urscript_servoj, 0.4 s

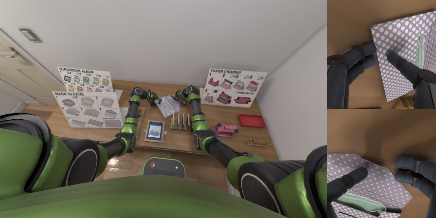R joints -8 23 68 38 -67 115, 651 -70 6, 8 5 -100, -42 -90 -8, 37, tips 0 -28 130, 12 27 131, -12 25 130. L joints 3 14 80 57 -77 103, 604 115 22, 11 -30 -95, 33 -89 32, 16, tips 0 17 146, 12 -16 147, -12 -16 147. Torso joints 637. Base. Head 6 60. Camera 99 7 826, 50 5 -87, 10 -99 0
servoj([-0.1445, 0.4094, 1.1936, 0.6588, -1.1629, 2.0049]) # right
rq_move(180) # right
set_thumb([0.000, -0.028, 0.130]) # right
set_index([0.012, 0.027, 0.131]) # right
set_middle([-0.012, 0.025, 0.130]) # right
servoj([0.0504, 0.2527, 1.3887, 0.9880, -1.3477, 1.7944]) # left
rq_move(222) # left
set_thumb([0.000, 0.017, 0.146]) # left
set_index([0.012, -0.016, 0.147]) # left
set_middle([-0.012, -0.016, 0.147]) # left
set_torso([0.637])
set_base([0.000, 0.000, 0.0000])
set_head([0.1028, 1.0479])

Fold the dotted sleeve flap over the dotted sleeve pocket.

servoj([-0.1427, 0.4116, 1.1769, 0.6651, -1.1538, 1.9900]) # right
rq_move(179) # right
set_thumb([0.000, -0.028, 0.129]) # right
set_middle([-0.012, 0.026, 0.130]) # right
servoj([0.0467, 0.2528, 1.3784, 0.9814, -1.3426, 1.7901]) # left
rq_move(251) # left
set_thumb([0.000, 0.012, 0.144]) # left
set_index([0.012, -0.006, 0.143]) # left
set_base([0.000, 0.000, -0.0002])
